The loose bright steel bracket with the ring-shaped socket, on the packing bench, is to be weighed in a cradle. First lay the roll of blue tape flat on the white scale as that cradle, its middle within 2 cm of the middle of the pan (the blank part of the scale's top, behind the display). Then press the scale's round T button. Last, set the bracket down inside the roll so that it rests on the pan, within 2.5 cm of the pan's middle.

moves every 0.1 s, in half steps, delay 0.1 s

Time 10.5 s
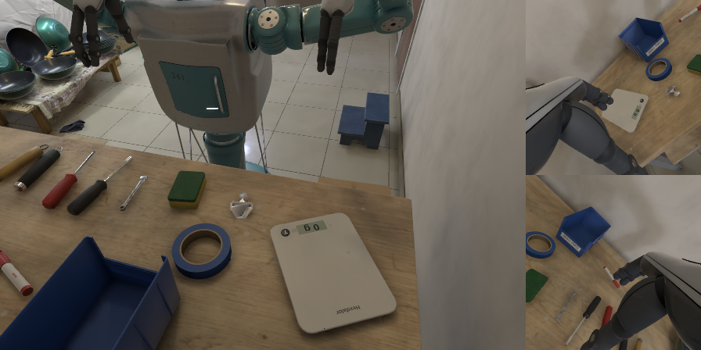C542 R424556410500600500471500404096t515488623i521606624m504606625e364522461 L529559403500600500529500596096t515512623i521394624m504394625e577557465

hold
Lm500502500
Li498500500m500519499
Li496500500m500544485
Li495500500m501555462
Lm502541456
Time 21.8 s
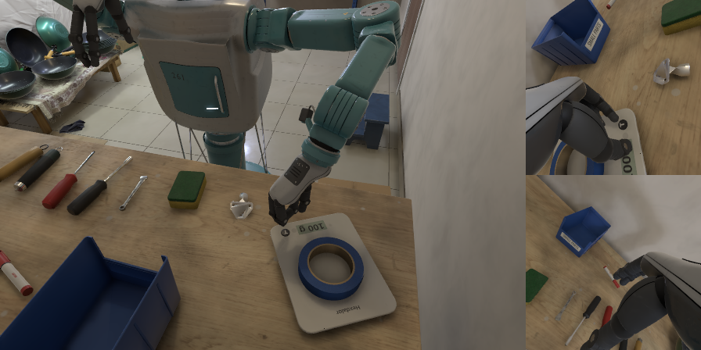C542 R424556410500600500471500404096t515488623i521606624m504606625e364522461 L509618356510599508581487556019t514477624i515430626m507457574e557557426

L459494532499536506500
L461502532499536506500
L461502532498536508500
L461502532498536508500
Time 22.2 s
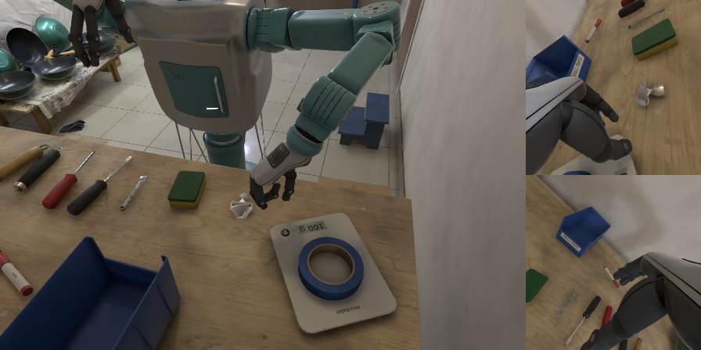C542 R424556410500600500471500404096t515488623i521606624m504606625e364522461 L501615363508600504594491534019t514477624i515430626m507457574e557557426

L461502532499534506500
L458502533499534506500
L457502535499534506500
L458502533499530506500
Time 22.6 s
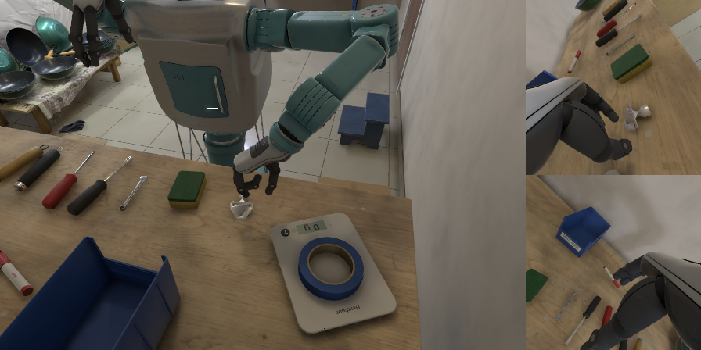C542 R424556410500600500471500404096t515488623i521606624m504606625e364522461 L492616369503600501600497508019t514477624i515430626m507457574e556558425

L465502528498522504500
L479502517498512504500
hold
hold
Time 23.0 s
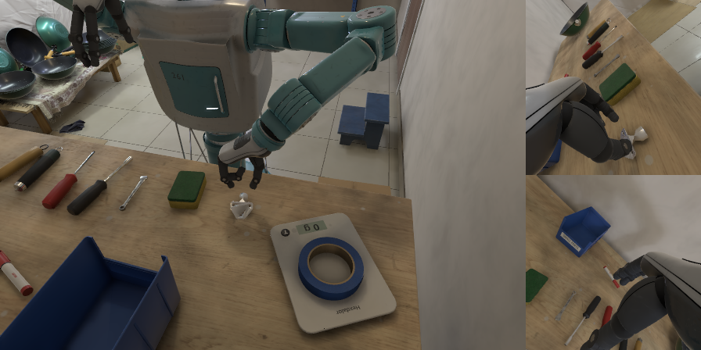C542 R424556410500600500471500404096t515488623i521606624m504606625e364522461 L484616375500600500600500491019t514477624i515430626m507457574e554558423

hold
L502518501
L502536501
L500548500
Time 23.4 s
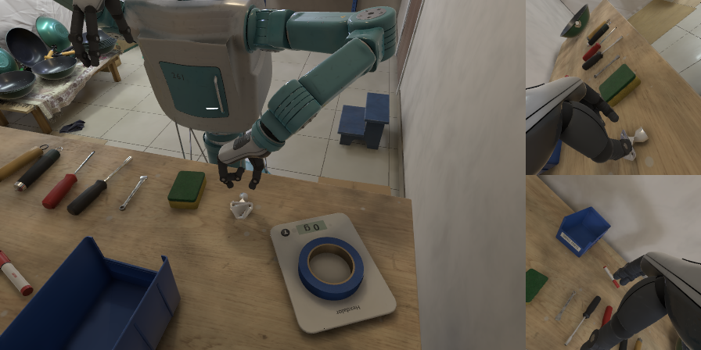C542 R424556410500600500471500404096t515488623i521606624m504606625e364522461 L484617375500600500600500491019t514477624i515430626m507457574e554559423

L501546498
L500538500
L500528500
L500516500
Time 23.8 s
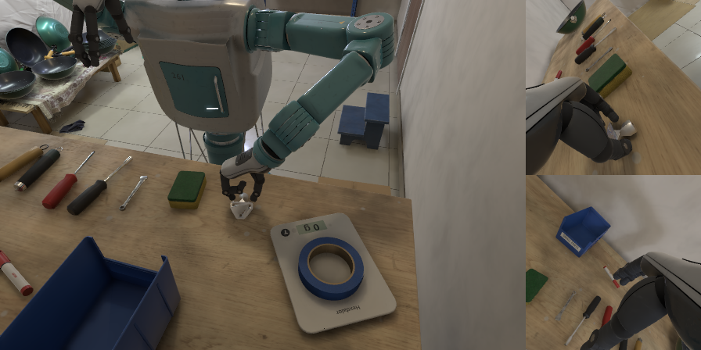C542 R424556410500600500471500404096t515488623i521606624m504606625e364522461 L485627375500600500600500491019t514477624i515430626m507457574e554562422

hold
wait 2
Lt501496500i500505500
hold
Lt501496500i500506500
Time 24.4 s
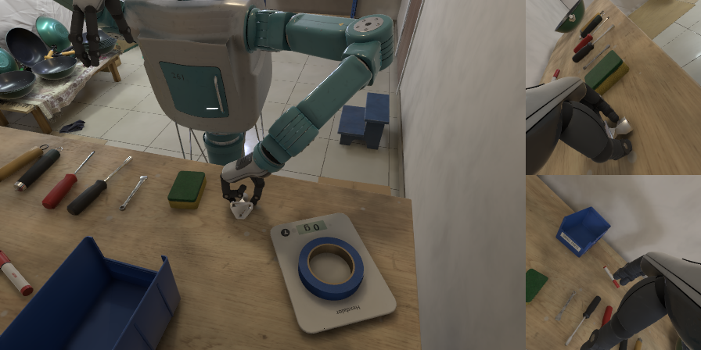C542 R424556410500600500471500404096t515488623i521606624m504606625e364522461 L485629375500600500600500491017t515476624i515431626m507457574e554562421

Lt500497500i500506500
Lt500497500i500506500
Lt500497501i501506500
Lt500499500i500503499
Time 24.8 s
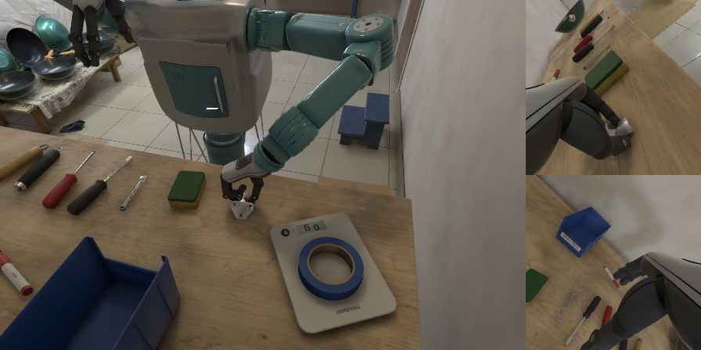C542 R424556410500600500471500404096t515488623i521606624m504606625e364522461 L485629375500600500600500491010t515472624i515438626m507457574e554562421

Lt500495499i501505498m500500499
Lt501491497i501508497m500500497
Lt501489497i502509497
L500486500t501489497i502510497m500500497
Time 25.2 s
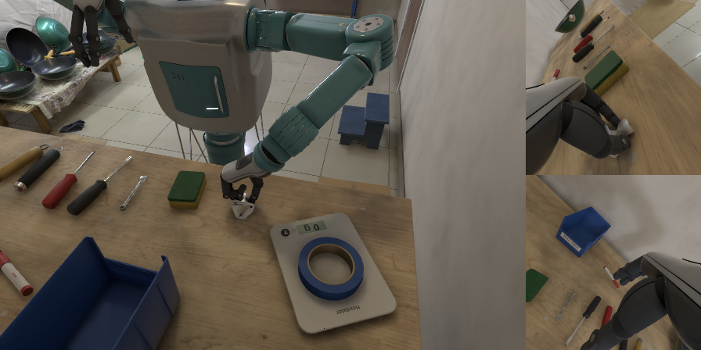C542 R424556410500600500471500404096t515488623i521606624m504606625e364522461 L485629375500600500600500491008t515471624i516440625m507457573e554562421

L500460500m500500497
L509436491500494500500i501510497m500500497
L521422479501484498500m500500497
L536430460500474500500
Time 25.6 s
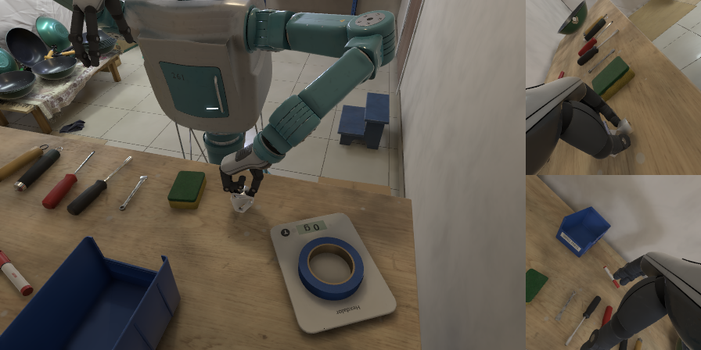C542 R424556410500600500471500404096t515488623i521606624m504606625e364522461 L485621374500600500600500493007t515471624i516440625m507456569e554560423

L554456441500468500500m500500497
L566480429500466500500
L567494427500466500500m500500497
L564500428500466500500
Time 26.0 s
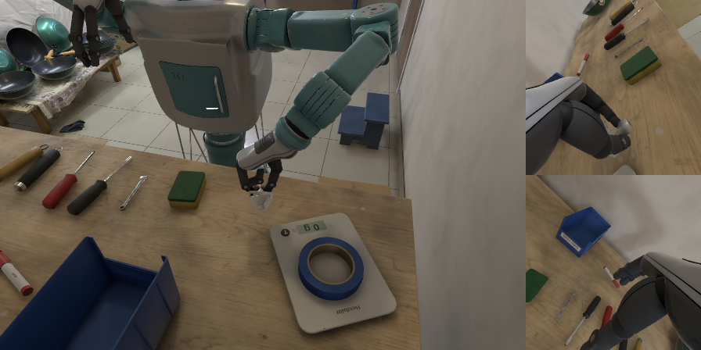C542 R424556410500600500471500404096t515488623i521606624m504606625e364522461 L496611363500600500599500515007t515471624i516441625m507456566e556557425

L564500428501464498500t501489497m500499498
L567500427499464497500
L568500426498466499500
L567502427498470499500
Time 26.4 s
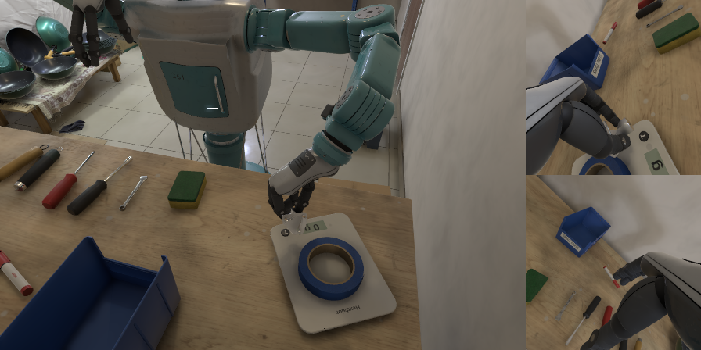C542 R424556410500600500471500404096t515488623i521606624m504606625e364522461 L510611348500600501592500540008t515471624i516440625m507455564e553558422

L560506433498476499500
L547514447498482499500
L529524465
L515524483
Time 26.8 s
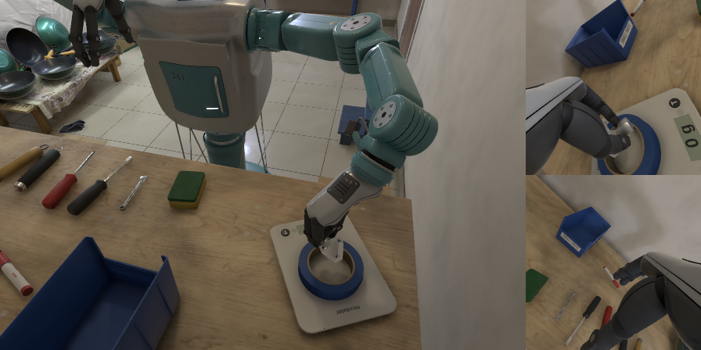C542 R424556410500600500471500404096t515488623i521606624m504606625e364522461 L523612334499600500583500556008t515471624i516440625m507455564e546561415

L505514494
hold
hold
hold
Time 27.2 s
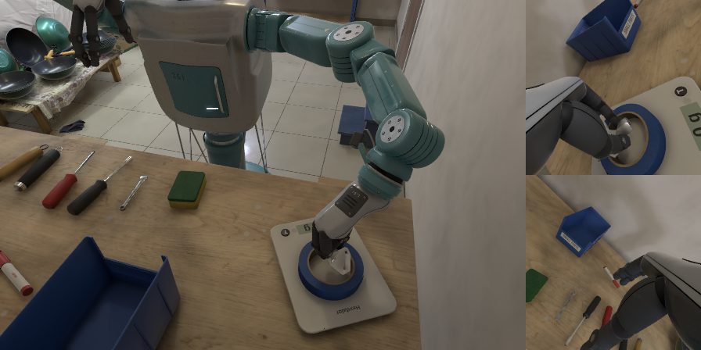C542 R424556410500600500471500404096t515488623i521606624m504606625e364522461 L525615332500600500582500557008t515471624i516440625m507455564e543563413

L496516500
L493530501
L495534502
L497530501
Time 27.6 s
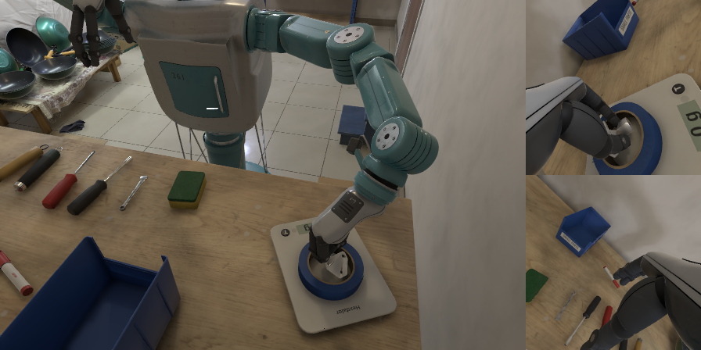C542 R424556410500600500471500404096t515488623i521606624m504606625e364522461 L524619332500600500582500557008t515471624i516440625m507455564e543564413

L500524500
L500518500
hold
L500504500
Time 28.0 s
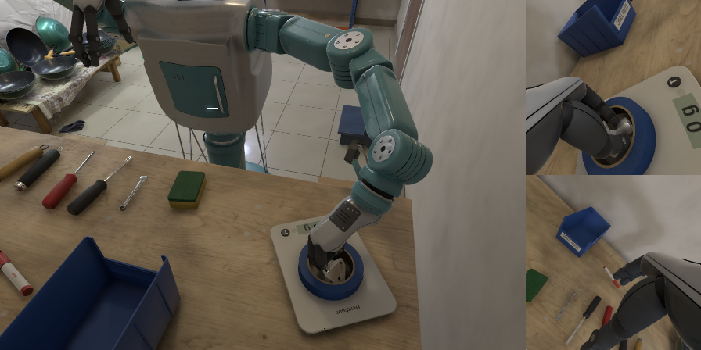C542 R424556410500600500471500404096t515488623i521606624m504606625e364522461 L524624332500600500582500557008t515471624i516440625m507455564e543566413

hold
L500500500
Lt501492498i501507498m500500499
Lt500497499i500502499
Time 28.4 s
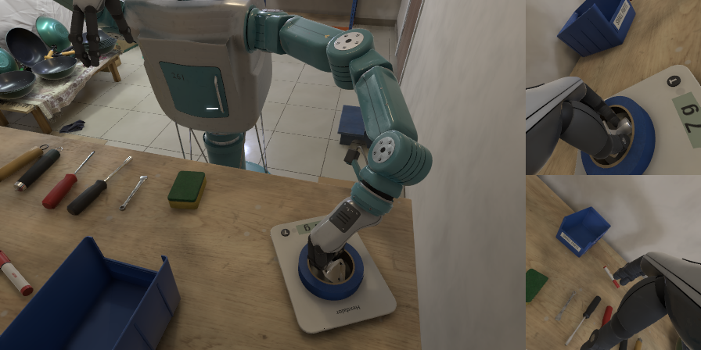C542 R424556410500600500471500404096t515488623i521606624m504606625e364522461 L524624332500600500582500557008t515471624i516440625m507455564e543567413

Lt500501500i500499500m500500501
Lt500501500i500499500m500500501
Lt500502500i500499500
Lt500502500i500498500
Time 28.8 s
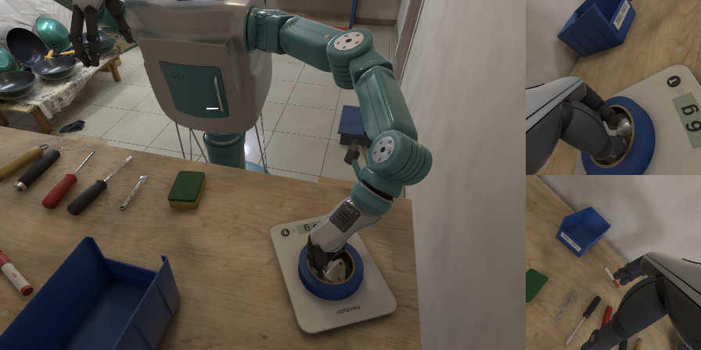C542 R424556410500600500471500404096t515488623i521606624m504606625e364522461 L524624332500600500582500557011t515472624i516438625m507455564e543567413

hold
Li500497500m500500502
L500496500t500499500
L500476500t500498500m500502505
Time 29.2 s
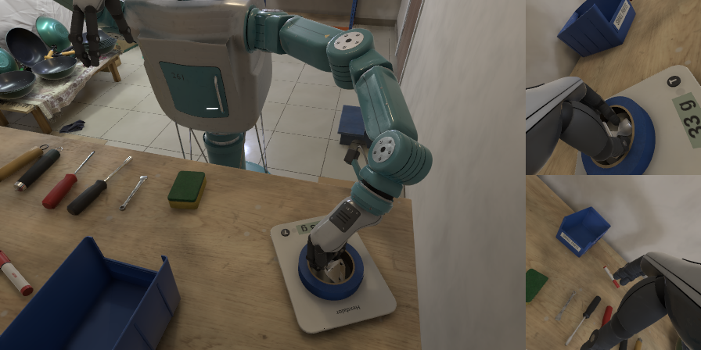C542 R424556410500600500471500404096t515488623i521606624m504606625e364522461 L524624332500600500582500557013t515474624i516436625m507455565e543567413

L499452502i500499500m499501504
L499428506
L498416514m500500502
L496414533m500500502
